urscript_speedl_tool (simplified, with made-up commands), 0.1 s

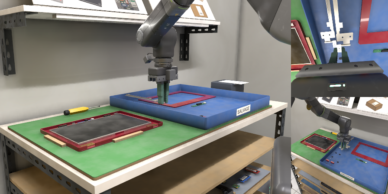R 63 209 990, 0 100 0, 71 0 71, 13. Base. Camera 1064, 0 20 98, 100 0 0

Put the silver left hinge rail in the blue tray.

speedl(in_tool([0.010, 0.041, 0.085, 0.00, 0.00, 0.00]), a=5)
rq_move(255)
set_base([0.000, 0.000, 0.00])
